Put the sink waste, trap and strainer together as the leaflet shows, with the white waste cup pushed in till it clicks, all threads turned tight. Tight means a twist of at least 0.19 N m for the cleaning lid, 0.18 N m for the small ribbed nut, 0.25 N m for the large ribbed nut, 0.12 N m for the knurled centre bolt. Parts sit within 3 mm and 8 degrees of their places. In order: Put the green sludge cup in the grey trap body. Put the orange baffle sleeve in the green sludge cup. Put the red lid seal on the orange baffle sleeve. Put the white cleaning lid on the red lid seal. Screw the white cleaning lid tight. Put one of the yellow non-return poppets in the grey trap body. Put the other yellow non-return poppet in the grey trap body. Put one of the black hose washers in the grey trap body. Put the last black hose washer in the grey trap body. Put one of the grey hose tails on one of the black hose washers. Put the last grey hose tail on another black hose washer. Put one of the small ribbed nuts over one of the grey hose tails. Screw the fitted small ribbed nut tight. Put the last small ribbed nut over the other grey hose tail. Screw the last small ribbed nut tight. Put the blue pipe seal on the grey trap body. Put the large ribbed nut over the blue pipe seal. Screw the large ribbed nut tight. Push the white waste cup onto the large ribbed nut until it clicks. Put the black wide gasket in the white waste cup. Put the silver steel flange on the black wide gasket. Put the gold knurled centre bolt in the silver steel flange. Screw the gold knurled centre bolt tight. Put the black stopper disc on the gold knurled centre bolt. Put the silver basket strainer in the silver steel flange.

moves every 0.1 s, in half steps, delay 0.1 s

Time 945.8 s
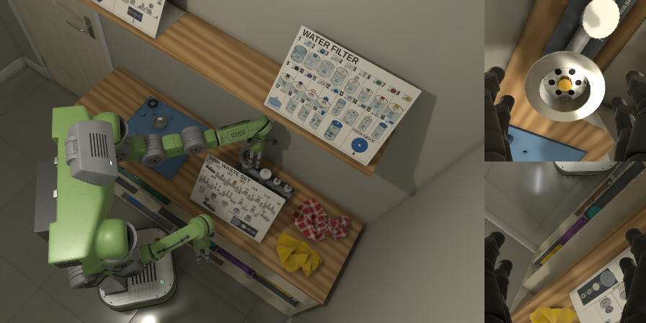C562 R503894353501600500479500598126t518426647i518574647m482574647r482426647e436859325 L562894469500600500495500400126t518574647i518426647m482429648r482567650e488833445

hold
Lt500492504i500505502m500504502r500496501
Lt500459511i500516506m500522508r500478507
Lt500427506i500546510m500546510r500456510
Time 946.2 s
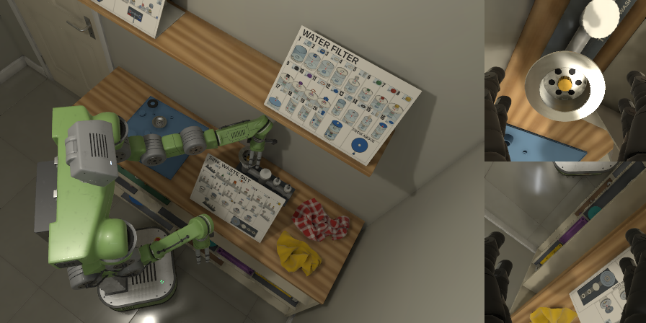C562 R503893353501600500479500598126t518426647i518574647m482574647r482426647e436859325 L562894469500600500495500400126t518571649i518428648m482428648r482572648e488833445

Lt500406488i500560507m500558506r500445507
Lt500421474i500545504m500542503r500458503
Lr500478500
Lt500479486m500508499r500492499
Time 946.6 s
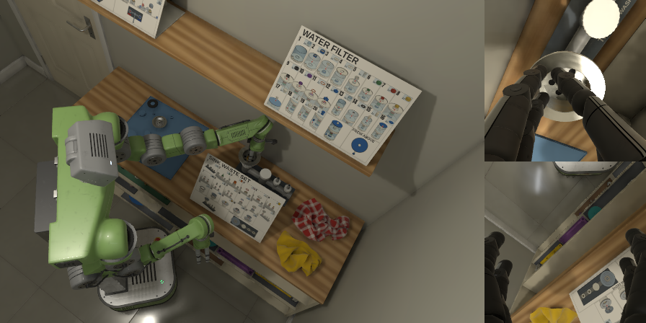C562 R503894353501600500479500598126t518426647i518574647m482574647r482426647e436859325 L562894470500600500495500400000t518479645i518470658m482481657r482520657e488833445

Lt500484488i500516499m500508498r500491499
Lt500490492i500508500m500505499
Lt500513506i500490499r500494499
Lt500514506
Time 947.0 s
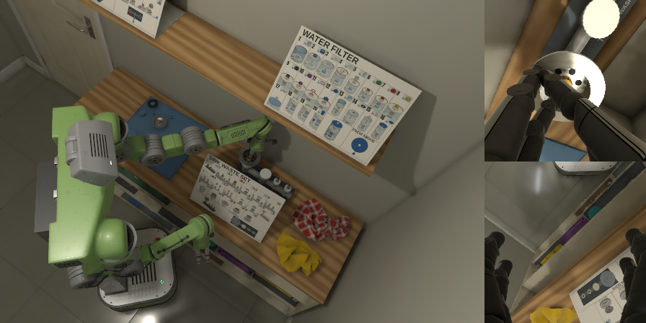C562 R503894353501600500479500598126t518426647i518574647m482574647r482426647e436859325 L562894469500600500495500400000t518478644i518466658m482489656r482511656e488833445

Lt500511502i500490499
Lt500511502i500490499
Lt500513502i500490499
Lt500520505i500490498
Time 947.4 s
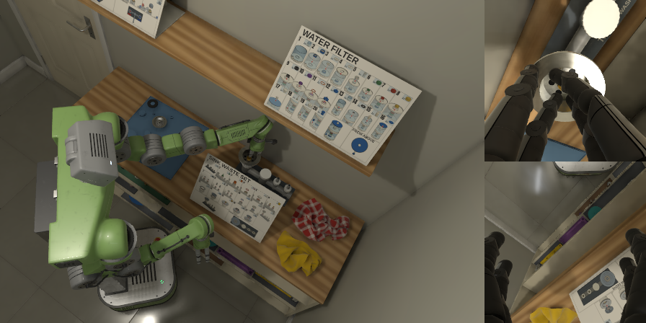C562 R503894353501600500479500598126t518426647i518574647m482574647r482426647e436859325 L562894469500600500495500400019t518493649i518458657m482490656r482509655e488833445

Lt500522504i500490498
Lt500523503i500490498
Lt500523502
Lt500525500i500490498
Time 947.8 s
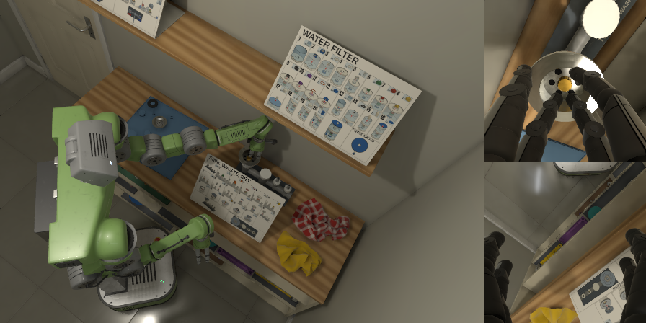C562 R503894353501600500479500598126t518426647i518574647m482574647r482426647e436859325 L562894469500600500495500400053t518519654i518450656m482490656r482509655e488833445

Lt500527498i500490497
Lt500527496i500491497
Lt500528494i500491497
L498500499500490500500t500521494i500491496
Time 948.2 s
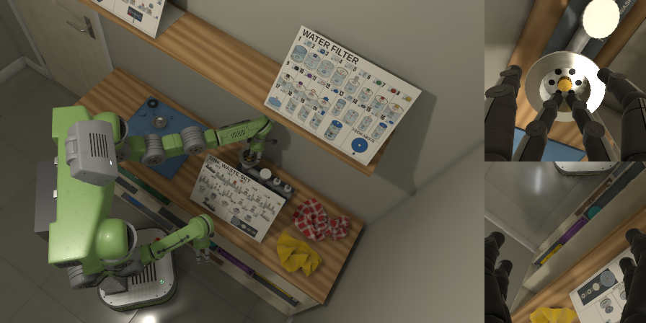C562 R503894353501600500479500598126t518426647i518574647m482574647r482426647e436859325 L562894469500600500495500400096t518552652i518440653m482490656r482509655e488833445

L499504504500478500500i500491496
L500508506500462500500t500506498i500491496
L498510508500446500500t500503499i500491495
L495512511500432500500
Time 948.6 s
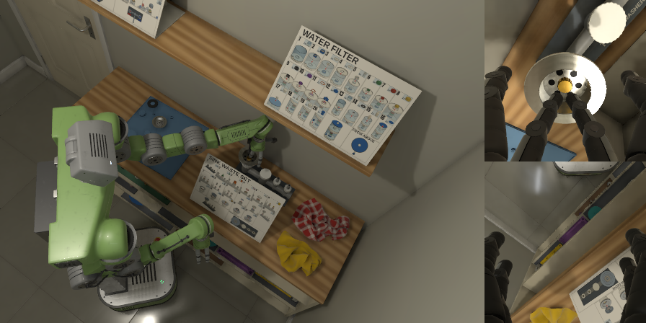C562 R503894353501600500479500598126t518426647i518574647m482574647r482426647e436859325 L563896470500600500516500401124t518569647i518430649m482490656r482509655e489833446

L491516512500422500500t500501500i500497497
L491516510501424498500t500501500i500502499
L490514506501434498500i500505500
L491510502500452500500
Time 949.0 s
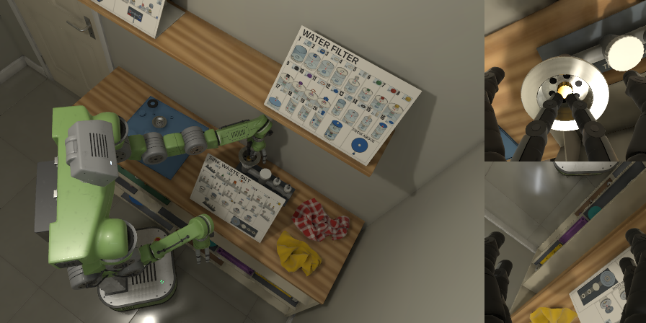C562 R503894353501600500479500598126t518426647i518574647m482574647r482426647e436859325 L562899473500600500565500424126t518571646i518428646m482490656r482509655e488838447

L494506500500468500500
L496508499500482500500
L496516499
L496514499
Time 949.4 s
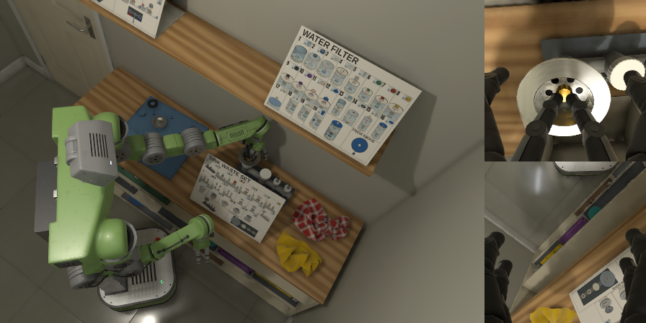C562 R503894353501600500479500598126t518426647i518574647m482574647r482426647e436859325 L561902473500600499580500440124t518571646i518431646m482490656r482509655e488839447

Lr500501500
hold
hold
L499512498500508500500
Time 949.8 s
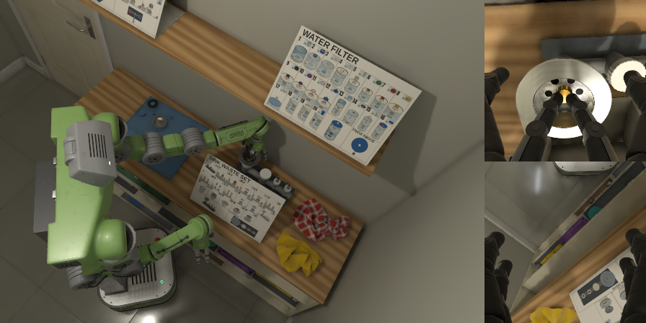C562 R502893353501600500479500598126t518426647i518574647m482574647r482426647e436859325 L561902473500600500580500440124t518571646i518431646m482490656r482509655e488839448

L499512498502516501500
L499512498502524501500
L499512496500526500500
L499520496500524500500
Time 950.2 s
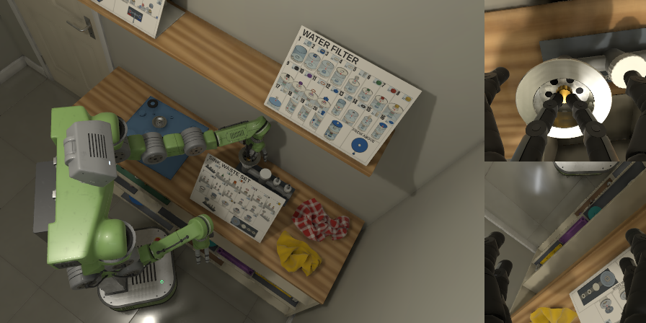C562 R502894353501600500479500598126t518426647i518574647m482574647r482426647e436859325 L561902473500600500572500430124t518571646i518431646m482490656r482509655e489837447

L499528498500522500500
L499536498500520500500
L499546498500518500500
L499552498500522500500
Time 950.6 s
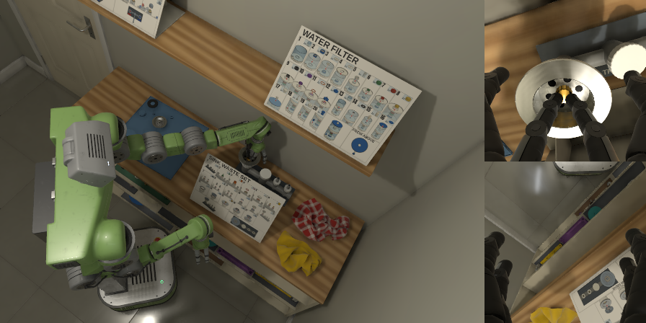C562 R502893353501600500479500598126t518426647i518574647m482574647r482426647e437859325 L562902472500600500561500421124t518571646i518431646m482490656r482508655e490836448

L499558498500528500500
L499558498499532502500
L499558496499536502500
L499558496499538502500
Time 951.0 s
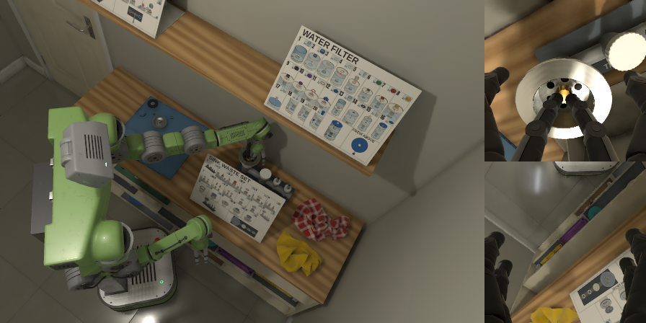C562 R501893352501600500479500598126t518426647i518574647m482574647r482426647e436859325 L562902472500600500546500411124t518571646i518431646m482490656r482508655e491834447

L499558496500538500500
L499558496500538500500
L497558495500540500500
L497558495500540500500
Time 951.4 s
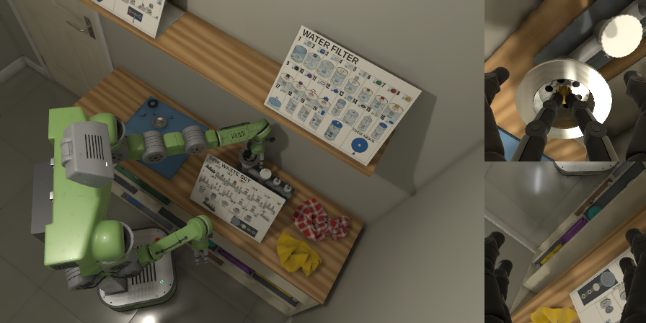C562 R501893352501600500479500598126t518426647i518574647m482574647r482426647e436859325 L563902470500600500521500402124t518571646i518431646m482490656r482508655e491833447

L497558497498538499500
L494558498498526501500
hold
hold
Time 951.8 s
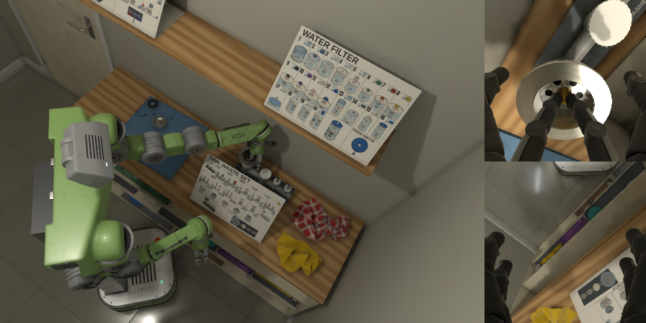C562 R502893352501600500479500598126t518426647i518574647m482574647r482426647e436859325 L563902469500600501501501400124t518571646i518431646m482490656r482508655e491833446

L493544502
L493528502
L493510502
L494490500
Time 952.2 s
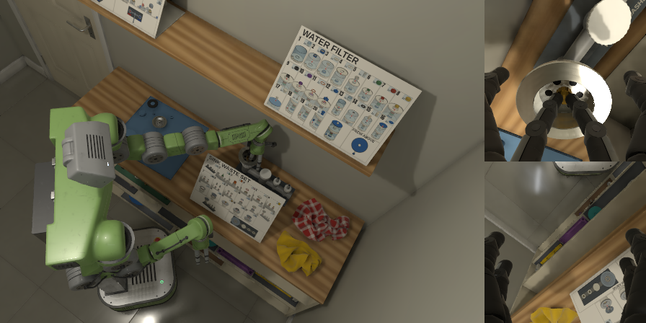C562 R502894353501600500479500598126t518426647i518574647m482574647r482426647e437859325 L563902470499600500501500400124t518571646i518431646m482490656r482509655e490834446

L494474500
L494460498
L494458498
L495464496
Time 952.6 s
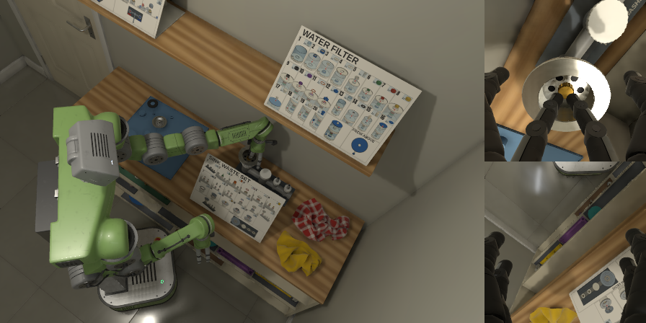C562 R503893354500600500479500598126t518426647i518574647m482574647r482426647e436859325 L563896470500600500500500400124t518571646i518431646m482490656r482509655e489832446

L498478499
L499494498
hold
hold
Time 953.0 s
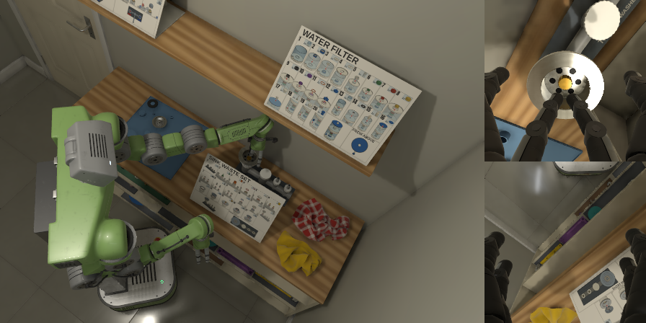C562 R503893353501600500479500598126t518426647i518574647m482574647r482426647e436859325 L563893470500600500500500400124t518571646i518431646m482490656r482509655e489831446

hold
Lt500501500m500498500r500501500
Lt500502500i500499500m500486501r500514501
Lt500500501i500497501m500465501r500533501
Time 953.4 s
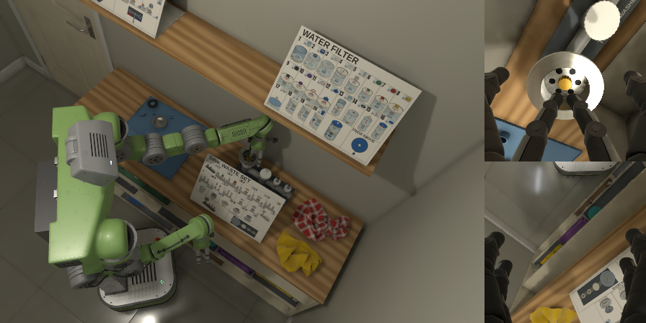C562 R503893353501600500479500598126t518426647i518574647m482574647r482426647e436859325 L563893470500600500500500400125t518572646i518431646m482490656r482510655e489831446

L498498499t500502500i500496500m500446494r500554495
Lt500501500i500496500m500450491r500552491
Lt500500501
Lt500500501m500481493r500519493
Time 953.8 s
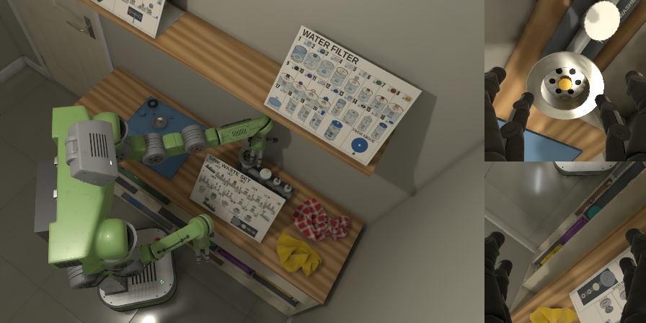C562 R503894353501600500479500598126t518426647i518574647m482574647r482426647e436859325 L563893470500600500500500400126t518574647i518426646m482439652r482562652e489831446

Lt500501500
Lt500501499m500496498
L494498500t500496499i500505500m500502499r500497499
L481498507500496500500t500490500i500510501m500509500r500491500
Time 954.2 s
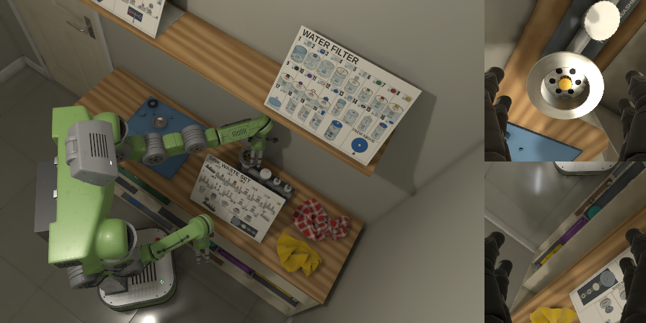C562 R503893353501600500479500598126t518426647i518574647m482574647r482426647e436859325 L563893470500600500500500400126t518574647i518426646m482426647r482574647e489831446

L468498518500492500500t500488500i500512500m500511500r500488500
L450498530500490500500t500489500i500511500m500511500r500489500
L437498541500486500500t500493500i500510500m500510500r500489500
L421498553500482500500t500495500i500511500m500510500r500489500
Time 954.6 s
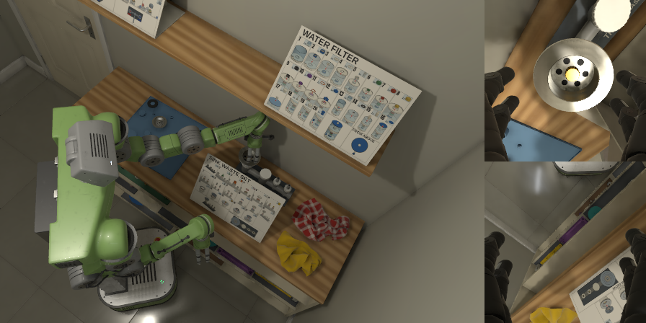C562 R503894353500600500479500598126t518426647i518574647m482574647r482426647e436859325 L555892475500600500506500400104t518560647i518440647m482439647r482560647e481837448

R498498499 L411498559499478502500t500496500i500511500m500510500r500489500
L406498561499476502500t500494500i500511500m500510500r500489500
L406502561501476502500t500493500i500511500m500510500r500489500
L406512561501474502500t500492500i500511500m500511500r500489500
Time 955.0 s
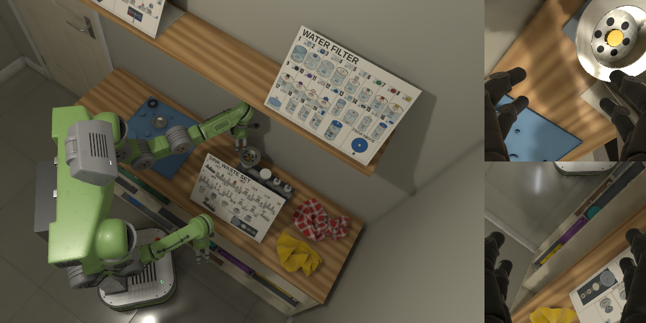C562 R503893353500600500479500598126t518426647i518574647m482574647r482426647e436859325 L537892487501600500522500402085t518554647i518452647m482451647r482547647e468843451

L406522561499474502500t500492500i500511500m500511500r500488500
L408526562499474502500t500491500i500510500m500511500r500495500
L408526562499474502500t500491500i500505500m500505500r500495500
L409526560499476502500t500492500i500504500m500505500r500496500
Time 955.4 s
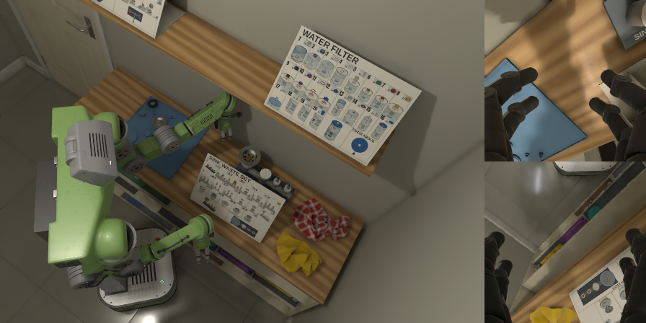C562 R503893353500600500479500598126t518426647i518574647m482574647r482426647e436859325 L518897501501600500540499408063t518543647i518465647m482463647r482537647e456849454

L409526560501476502500t500498499i500503499m500503499r500498499
L409528558501476502500t500488498i500520495m500521495r500480496
L409526558501474502500t500497500i500501500m500501500r500499500
L409526560502474501500t500497500i500501500m500502500r500498500
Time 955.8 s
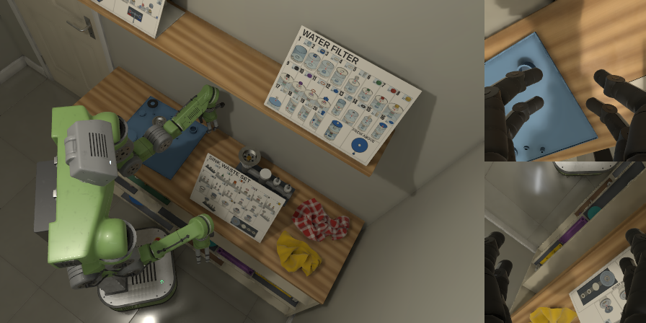C562 R503893354501600500479500598126t518426647i518574647m482574647r482426647e436859325 L498903514500600500556500417043t518534646i518475645m482474645r482527645e447854458

L411526561500476500500t500501501i500490502m500491502r500508502
L411530559500476500500
L411528559502474501500
L411530559502474501500r500502500
